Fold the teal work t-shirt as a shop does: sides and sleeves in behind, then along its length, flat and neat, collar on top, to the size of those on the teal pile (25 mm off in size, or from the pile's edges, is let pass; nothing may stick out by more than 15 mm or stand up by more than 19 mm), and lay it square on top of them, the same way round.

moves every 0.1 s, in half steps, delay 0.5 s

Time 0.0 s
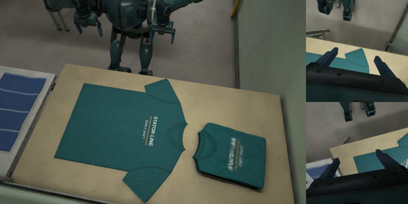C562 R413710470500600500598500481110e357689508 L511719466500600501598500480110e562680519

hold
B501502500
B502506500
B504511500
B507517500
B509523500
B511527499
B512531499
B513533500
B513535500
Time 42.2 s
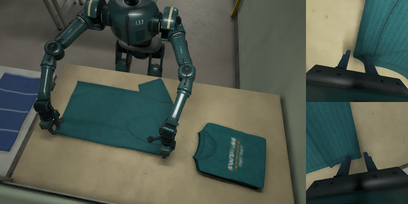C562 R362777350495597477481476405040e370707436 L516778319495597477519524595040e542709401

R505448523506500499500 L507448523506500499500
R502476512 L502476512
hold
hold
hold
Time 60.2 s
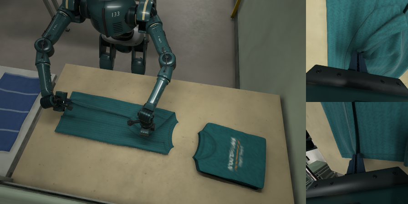C562 R372780400510586550483551415002e353710444 L492779348499600495520505598003e518708419

R499494482483500504500 L497498481490500502500
R495496479479500505500 L495496479488500502500
R493500477475500504500 L494496475486500502500
R494502475473500506500 L494494473486500502500
R496496473473500506500 L494490475485500504500
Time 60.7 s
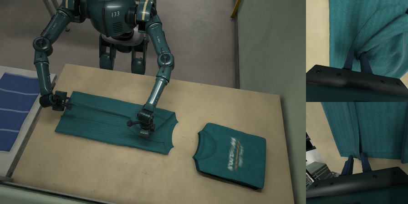C562 R371778399510588546483547414027e351709444 L491779346499600494520506598025e516708418

R496486475473500504500 L497480479487500504500
R491462482475500504500 L500458490490500502500
R489438490477500505500 L501438504
R484420498479500505500 L506424527502500498500
R482418501483500504500e465444531 L509420544506500499500
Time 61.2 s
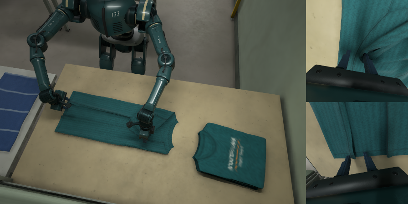C562 R370778393505596527481528406039e344704447 L490778340497598482519518596040e517708419

R488448502490500500500e481462517 L507448531
Re493490507 L504484513
hold
R500502500
L500500500500500498540
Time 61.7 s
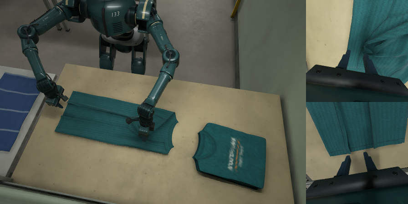C562 R368765389501600504481504402039e335694453 L490765340495597476519525595040e523702420

L498502502502496500540
L497506506502492502540
L496510512503486505537
L496514516505480505500
L493518519505474507500
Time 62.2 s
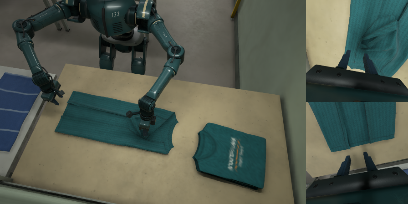C562 R366759389501600500481500402039e332690455 L491759344495597478519523595040e528699422

L493520521505472509500
L492520523507470509500
L490522523507468509500
L490522523507468509500e509502505
L490522523507470509500
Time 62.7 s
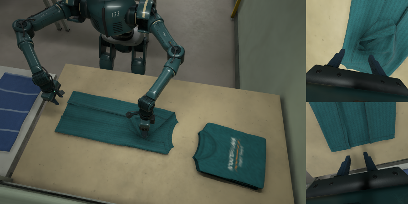C562 R366759389501600500481500402039e332690455 L490761346495598480509521598077e528699423

R500498500 L490520523507470509500
L490522525507468509500
L490520523507468509500
L490520523507470507500
L492520523507472507500
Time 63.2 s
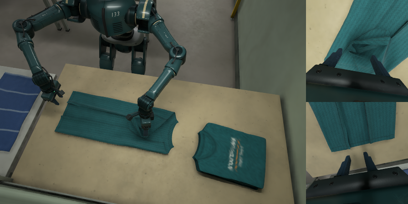C562 R366759389501600500481500402039e332690455 L488767352493598484479514597087e531701424

L493518519505474507500
L494514513503480507500
L497510510503486505500
L497506508502492502500
hold
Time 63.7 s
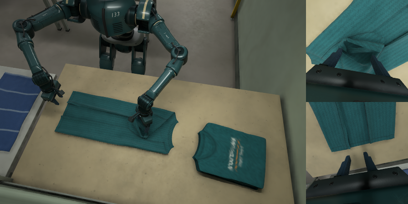C562 R366759389501600500481500402039e332690456 L485772359489599488450505587087e533703426

hold
hold
hold
L506500503
L511502510
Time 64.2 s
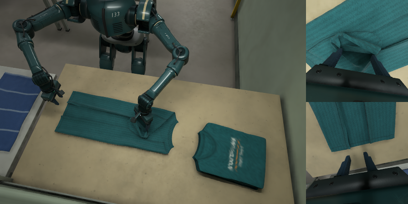C562 R366759389501600500481500402039e332690456 L484775362487598489436500577087e535705427

L514506512
L514510512
L507516505
L498520498
L489516490
L486508484500500502500
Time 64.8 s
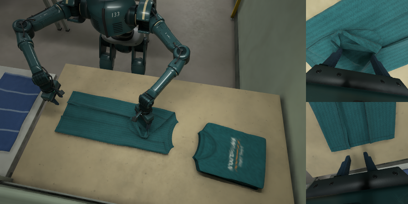C562 R366759389501600500481500402039e332690456 L485776364487598489436500577087e536705428

L479502479497500504500
L475500476
L473500476498500502500
L474500474
L474500474498500502500
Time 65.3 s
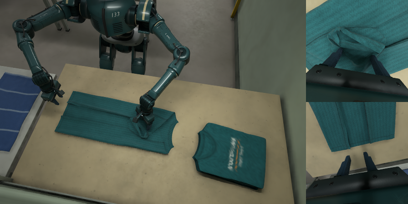C562 R366759389501600500481500402039e332690456 L485780363486598489436500577086e537707428

L475500476497500504500
L476500474497500504500
L476500474498500502500
L474500474498500502500
L476500474497500504500
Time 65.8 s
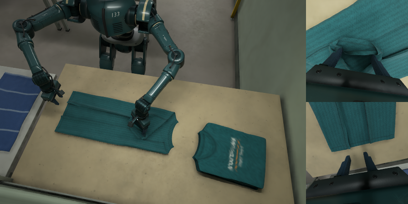C562 R366759389501600500481500402039e332690456 L479780357484598487436500577087e530708424

L478500474495500503500
L479500477495500503500
L479498479
L481498481497500504500
L485490481495500503500
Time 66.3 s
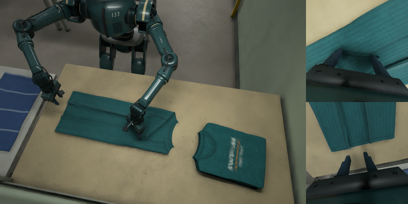C562 R366759389501600500481500402039e332690456 L472780350482597485436500577087e521710420

L486482484495500503500
L488472488497500504500
L491468495497500504500
L496468499
L499470504
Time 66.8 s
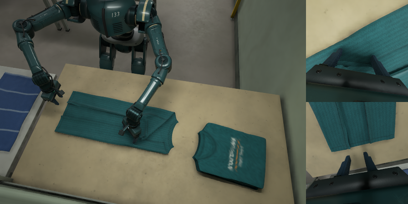C562 R366759389501600500481500402039e332690456 L466780344479596483436500577087e513711418

L499470506
L501472508
L502474510
L502476512
L502482510
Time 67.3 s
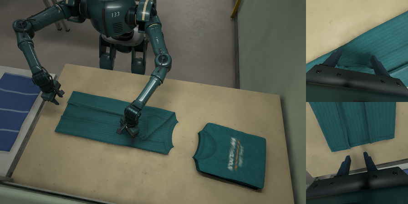C562 R366759389501600500481500402039e332690456 L464772342476595480436500577087e513709417

L501488508
L501494504
hold
hold
hold
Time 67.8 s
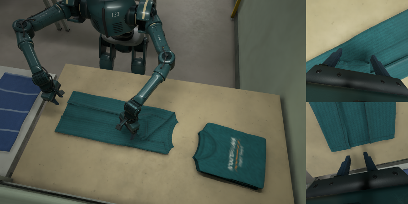C562 R366759389501600500481500402039e332690456 L464765344476595480436500577087e517705418

R499500494500506500503 L497500506500498500460e500490498
R498500488498512500500 L492498513500496500460
R497502481498518500500 L486494522502494498461
R496504475496522499500 L483496530502492498500
R495502469496528499500 L477494533502490498500
R493502469496532499500 L472494538504488499500
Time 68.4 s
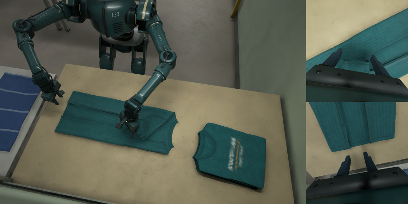C562 R366759389501600500481500402039e332690456 L464764345476595480436500577087e518704419

R493504467494534499500 L468494540505488497500
R493506469494534499500 L466496539505488497500
R495506469494534499500 L459498540505488497500
R494504471494534499500 L459498540504488499500
R494506473494534499500 L457498540502490498500
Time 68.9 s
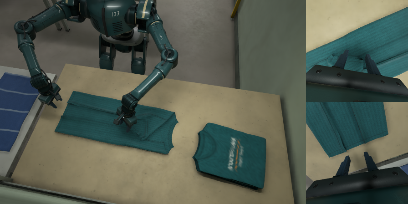C562 R365759383501600497463498407042e335691453 L460763352479596480431500573046e520701419

R494506475494534499500 L455498540503490496500
R494508475494532499500 L452498539505488497500
R495508477494532499500 L450500539504488499500
R495508481494534497500 L450500539504488499500
R496506483494534497500 L450500539505488497500
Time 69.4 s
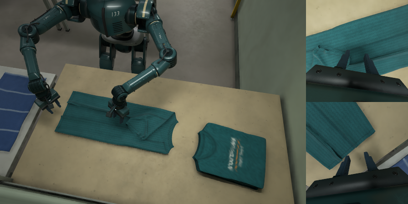C562 R363760375501600492435495424042e340693450 L450761363483597482423499564043e518699418

R498506486494534499500 L445500540505488497500
R498508488496532499500 L446500538502488498500
R498510490496528497500 L444502538502488498500e450490494
R499510492498524498500 L440504537502488498500e446492496
R501508492498522498500 L436506537502488500500
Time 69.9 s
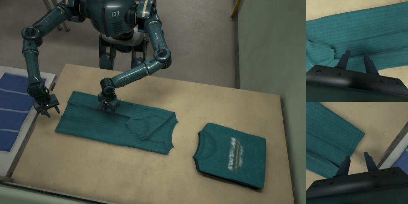C562 R362762368499599487414493449042e343695447 L437761373488598484417499555043e510698416

R505510493498522498500 L431510538502486500500
R505512493501522496500 L427514539502486498500
R505514493501522496500 L423516539502488498500
R507514493498522498500 L421518539502488500500
R509514493498522498500 L419520538502486500500
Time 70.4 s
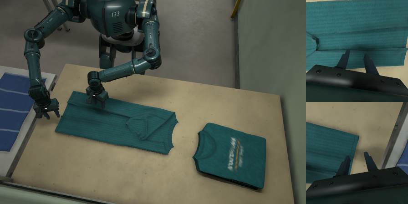C562 R361765365497599485403493475042e346697446 L422762384492599485411500545043e497696414

R511514494499522496500 L415522540502486500500
R511514496499522496500 L415522538500488500500
R509514495500520498500 L420520534500488500500
R509512497500516498500 L431518530500490500500
R507510497498512498500 L448514522500492500500
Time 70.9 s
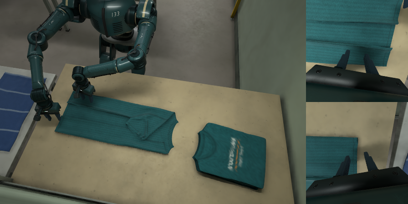C562 R363768363497599485400496496042e350699444 L402765395495599487406500534043e477699416

R504506499498508500500 L463510517
R502504500500504500500 L481504507500498502500
L494502501
hold
L500500500500500500500
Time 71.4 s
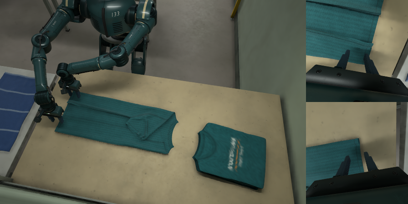C562 R366772362497599485401499516042e353702443 L380771405498599488402500522043e454704425

hold
R502502498 L500502500
R504506499 L500508502
R506510499 L502514502
R506514499 L502516500
R508518499 L502518500
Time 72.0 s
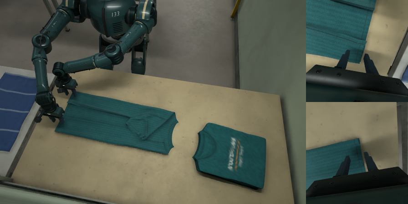C562 R366773362497599485402500520042e354702442 L375772407497599488402500520043e449705429

R506520499 L502522500
R504520499 L502524500
R504522499 L500522500
R502520498 L500520500
R500518500 L500518500
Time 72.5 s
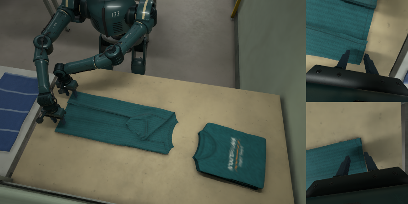C562 R368775361497599485402500519042e355703442 L375775407497599488402500520043e449707429

R500514500 L500514500
R500510500 L500508500
L500506500
hold
hold
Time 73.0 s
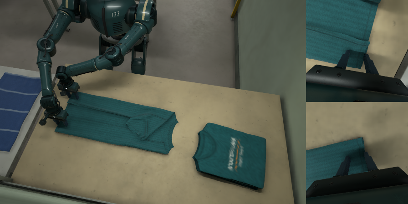C562 R369781361497599485402500519042e358707441 L376781407497599488402500520043e449710430

R500506500500500500490 L500504500500500500490
R502506500500500500490 L502504498500500500490
R502506500500500500490 L502504498500500498490
R502506500500500500490 L500504498500500498490
R500506500500500498490 L500504500500500500490
R498506500502500500490 L502504498500500500490
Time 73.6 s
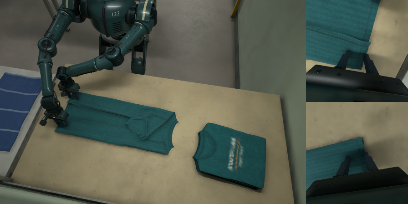C562 R369781361497599484402500520043e358708441 L376783407497599488402500520043e448711430

R500506500502500500490 L500504498500500500490
R502506500500500500493 L500504500500500500493
R500506502500500500493 L500504500500500500495
hold
hold
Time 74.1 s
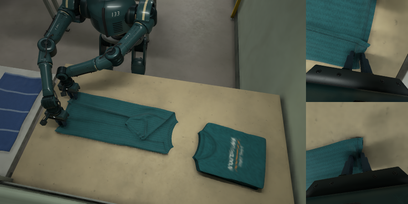C562 R369781361497599484402500520023e358708441 L376783407497599488402500520020e448711430

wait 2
R500498500 L500494500502500500490
R500488500 L500486500
R502476500498500500500 L502474500
R504464499 L506462501
R507454497498500500500 L508454499
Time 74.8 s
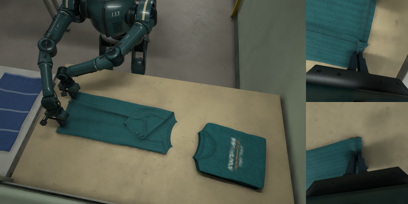C562 R369781361497599484402500520008e358708441 L376783407497599487402500520006e449711430

R512452498498500500500 L510452498
R515450496 L515450496
R517450496 L517450496
R523450495498500500500 L521452497
R525452494 L525452496
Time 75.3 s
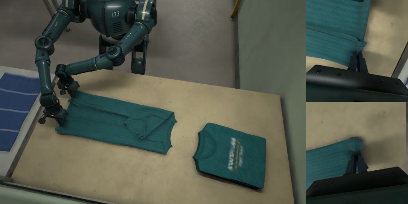C562 R370775361497599484402500520008e356705442 L377776407497599488402500520005e450708428

R525454494 L527454496
R527454494 L527456494
R529456494498500502500 L529456494
R529456494496500501500 L529456494
R531458493 L529458494
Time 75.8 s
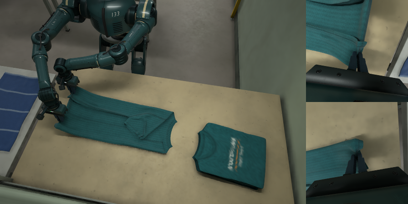C562 R374762360497598482402500520008e356697442 L381762406497599488402499520005e456700424

R531458493496500499500 L531460495
R533460493 L533460493
R533460493496500501500 L535462493
R531464493 L531466495
R529470494 L529470496
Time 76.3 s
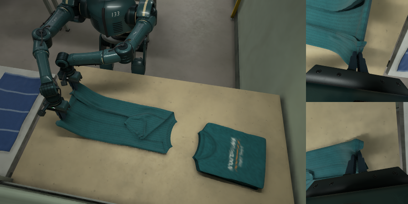C562 R382749358496598480402500520008e360691441 L389750404497599488402499520005e464693420

R523478495498500500500 L523478495
R515486496 L515486496500498498500
R507494497 L506492499
R502498498 L502498500500500500500
R500500500
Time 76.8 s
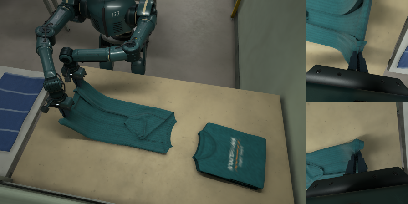C562 R391739357495597477402500520008e366686440 L398740403497599488402499520005e473687418

L500500500
hold
hold
hold
hold
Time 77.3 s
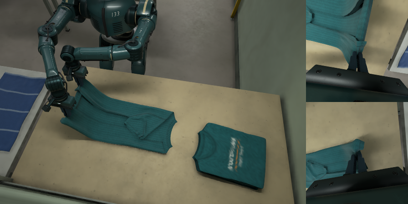C562 R394736356496597477402500520008e370685439 L401737402498599488402500520005e477685417

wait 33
B500501500
B500504500
B500508500
B500511500
B500515500
B500518500
B500521500
B500524500
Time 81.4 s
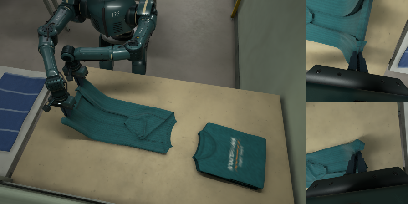C562 R394736356496597477402500520007e370685439 L401737402498599488402500520005e477685417

B500527501
B500530501
B500532500
B500533500
B500535500
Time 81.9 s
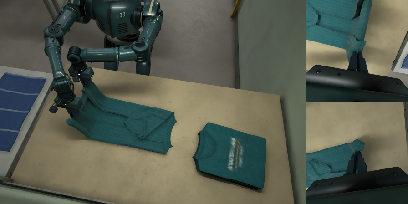C562 R403736354496597477402500520007e379685438 L410737400498599488402500520005e486685415

B500537500
B500538500
B500538501
B499538501
B499538500
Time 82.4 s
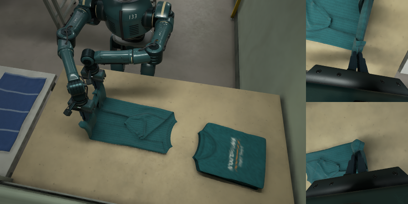C562 R419736351496597477402500519007e395685434 L426737397498599488402500520005e502685412

B500538500
B500538500
B500536501
B500534501
B500533500
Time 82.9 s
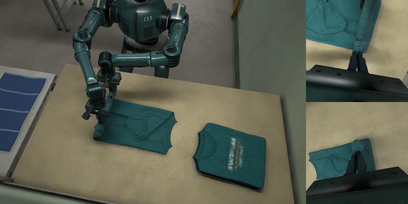C562 R440736347496597477402500519007e415685430 L447737393498599488402500519005e522685408

B500531500
B500528500
B500525500
B500523500
B500519500
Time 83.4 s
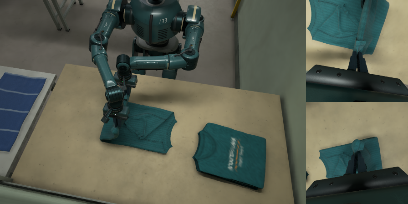C562 R460736343496597477402500519007e435685426 L467737389497599488402500519005e542685404

B500516500
B500513500
B500509500
B500505500
hold
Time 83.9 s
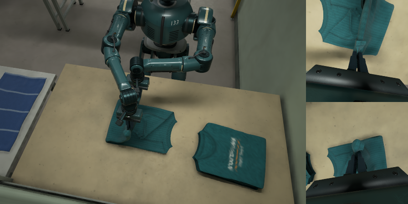C562 R475736340496597477402500519007e450685423 L481737386498599488402500519005e557685402

hold
hold
hold
hold
hold
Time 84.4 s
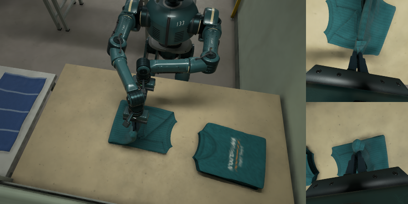C562 R481736339496597477402500519007e456685422 L488737385497599488402500519005e563685400

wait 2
R504506499 L504506499
R509512497498500500500 L510512498502500502500
R515520496496500501500 L517520496503500505500
R519524497494500501500 L519526497503500507500
R525532498494500501500 L523532497503502509500
R525534496491500503500 L525534496503502509500
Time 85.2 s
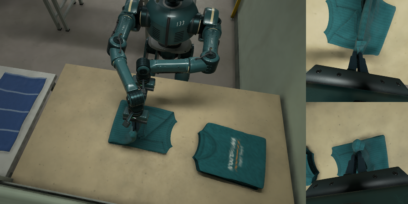C562 R481736339496597477402500519007e456685422 L487737385498599488402500519005e563685400

R527536494491500503500 L527538494503500509500
R525538494492500501500 L527538496505500509500
R525540494494500501500 L525540496505500509500
R523538495494500501500 L523540495504500511500
R523540495494500501500 L523540495504502511500
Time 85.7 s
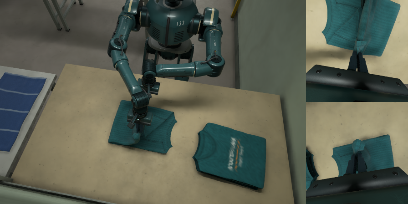C562 R486743338495596472402500519007e457687421 L493744384492599490402494520005e570689398

R523538495494500501500 L523538495504502511500
R521536495494500501500 L521534497502500510500
R517530496 L519530497502500510500
R512522498496500501500 L512524498
R509516497 L508516499501500504500
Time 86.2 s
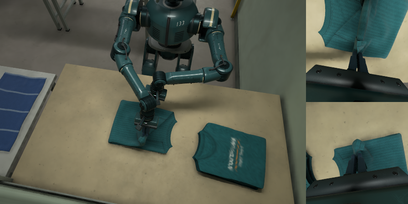C562 R492754336493594466402500519007e459692421 L500755382483598494403485519005e581697397

R504508499 L504508501
hold
R500500500
hold
hold
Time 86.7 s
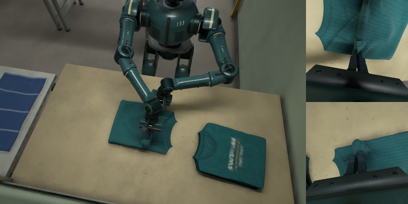C562 R497762335492592462402500519007e463696420 L504763381475597496405477519005e591703398

R498500500 L498500500
R496500501 L496500501 B500501500
R494500501 L493500503 B500503500
R494500501 L493500503 B501504500
R491500503 L491500503 B501505500
R487500504 L489500504 B501506500
R485498506 L487500506 B501507500
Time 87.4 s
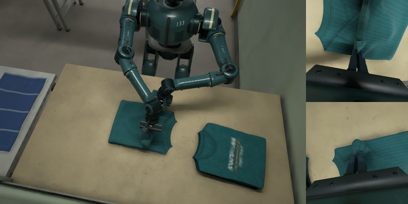C562 R497763335492592462402500519007e464697420 L504763381475597496405476519005e591704398

R487498506 L485500506 B502508500
R483500505 L481500507 B502509500
R481502507 L481500507 B502510500
R478500509 L480500509 B502511500
R476500509 L476500511 B502512500
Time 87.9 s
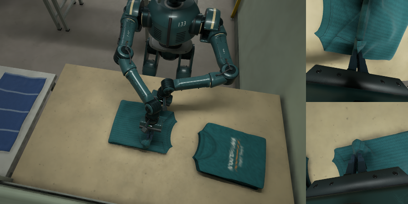C562 R497762335492592462402500519007e463696419 L504763381475597496405476519005e591704397

R474500508 L474500508 B502512500
R474500510 L474500510 B502513500
R474500512 L474498510 B502514500
R472500512 L472498512 B503515500
R472500510 L472500512 B503515500
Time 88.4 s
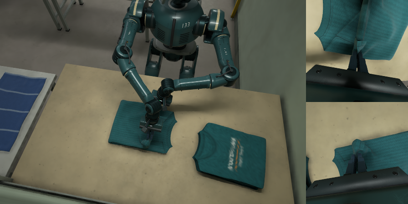C562 R497762335492592462402500519007e462694418 L504763381475597496405476519005e592704395

R470500510 L470500512 B503515500
R470500512 L470500512 B503516500
R468500513 L468500511 B503516500
R468500513 L468500513 B503517500
R468500511 L468500513 B503517501
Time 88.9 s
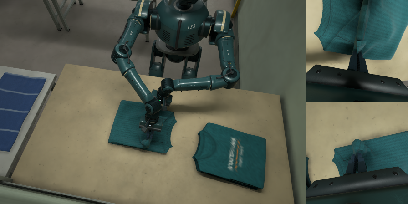C562 R497762336492592462402500520007e461692417 L504763382475597496405476519005e592704392

R468500511 L470500514 B503517501
R470500514 L470500514 B502516500
R468500513 L468500513 B502516500
R468500511e478490513 L468500513 B503516500
R470500512 L468500511 B503517500
